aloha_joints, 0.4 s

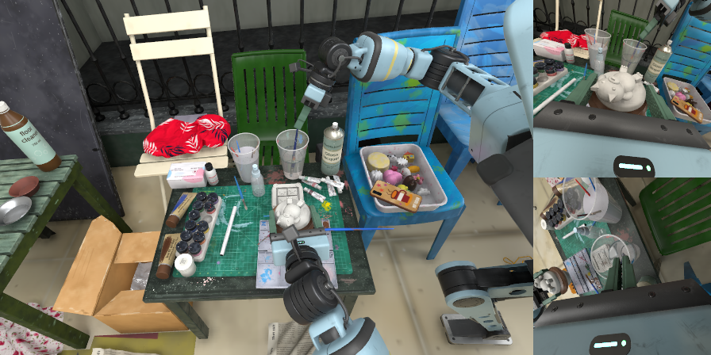R joints 27 81 33 102 -86 76 26, 557 -528 171, 46 22 -86, -23 -90 -36, 4. L joints 97 -1 -55 79 -96 41 -42, 601 -227 149, 7 -98 -20, -100 -7 0, 83. Torso joints 33. Camera 626 159 705, 4 -67 -74, -100 2 -8
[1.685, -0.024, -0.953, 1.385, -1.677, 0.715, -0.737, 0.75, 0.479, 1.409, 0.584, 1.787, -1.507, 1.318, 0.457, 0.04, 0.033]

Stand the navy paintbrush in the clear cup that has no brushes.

[1.685, -0.023, -0.952, 1.386, -1.676, 0.714, -0.738, 0.66, 0.475, 1.405, 0.574, 1.792, -1.512, 1.304, 0.460, 0.00, 0.033]
